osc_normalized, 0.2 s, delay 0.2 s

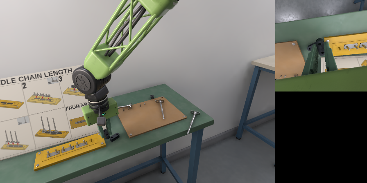R 964 198 870, -1 -1 -100, 42 91 -1, 17. Base. Camera 568 488 1299, 55 -69 -47, -81 -58 -8

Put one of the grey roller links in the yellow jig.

[0.149, 0.156, -0.003, -0.001, 0.005, 0.507, 0.81, 0.000, 0.000, 0.000]
